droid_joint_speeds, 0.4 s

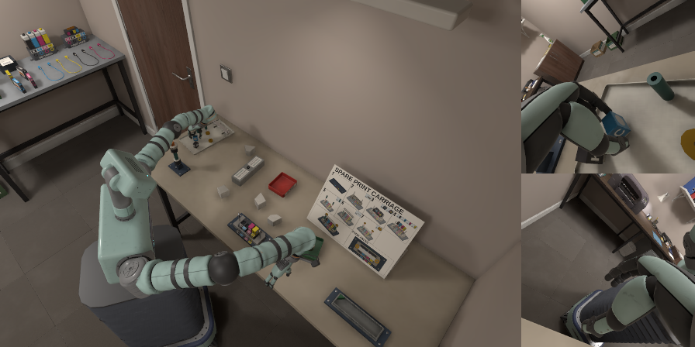R joints 119 50 -127 61 -98 140 -53, 522 -308 181, 0 0 -100, -96 -30 0, 63, tips 13 2 105, 18 77 106, 3 77 105. L joints 77 77 -117 32 -105 113 -86, 353 712 34, -1 -1 -100, 97 -23 0, 24, tips 13 -14 104, 13 -64 105, 5 -36 62. Torso joints 224. Base. Camera 330 -782 1314, 18 65 -74, 96 -28 -1

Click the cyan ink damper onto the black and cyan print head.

[0.00, 0.00, 0.00, 0.00, 0.00, 0.00, 0.00, 0.22, 0.000, 0.000, 0.000, 0.000, 0.000, 0.000, 0.000, 0.000, 0.000, 0.02, 0.02, 0.00, 0.04, -0.01, 0.00, 0.02, 0.73, -0.002, -0.008, 0.000, 0.000, 0.008, 0.000, 0.000, 0.000, 0.000, 0.000, 0.000, 0.000, 0.000]
